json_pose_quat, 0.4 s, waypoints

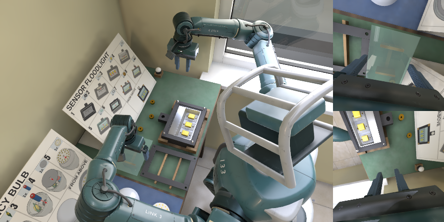R 452 -287 972, 0 0 -100, 98 21 0, 32. L 464 83 823, 0 1 -100, 98 21 0, 110. Base. Camera 77 351 1721, 34 -46 -82, -84 -54 -5
{"right": {"position": [0.452, -0.287, 0.972], "rotation": [0.001, 0.630, 0.777, 0.000], "gripper": 0.032}, "left": {"position": [0.464, 0.083, 0.823], "rotation": [0.001, -0.630, -0.777, -0.003], "gripper": 0.110}, "base": [0.000, 0.000, 0.000]}

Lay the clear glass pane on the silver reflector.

{"left": {"rotation": [0.000, -0.630, -0.777, 0.001], "gripper": 0.104}}
